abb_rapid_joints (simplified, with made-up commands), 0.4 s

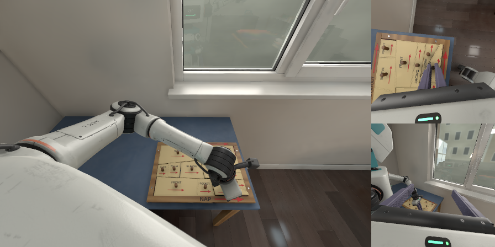R joints 88 134 -67 110 -3 80 -64, 254 -394 523, 58 80 -13, 80 -59 -8, 128. L joints 66 19 -95 111 -130 74 47, 374 -35 44, 21 -24 -95, -76 -65 0, 11. Torso joints 396. Base. Head 26 46. Camera 142 35 587, 62 31 -72, 44 -90 0
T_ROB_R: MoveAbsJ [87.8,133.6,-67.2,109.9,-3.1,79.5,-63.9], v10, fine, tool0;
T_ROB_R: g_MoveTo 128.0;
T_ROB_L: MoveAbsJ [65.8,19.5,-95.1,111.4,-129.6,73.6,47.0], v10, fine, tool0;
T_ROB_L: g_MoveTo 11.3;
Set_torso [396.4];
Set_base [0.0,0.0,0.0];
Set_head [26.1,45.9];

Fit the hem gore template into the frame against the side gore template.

T_ROB_L: MoveAbsJ [65.0,19.5,-95.7,110.8,-130.6,72.9,46.8], v30, fine, tool0;
T_ROB_L: g_MoveTo 0.0;
Set_head [25.9,45.8];
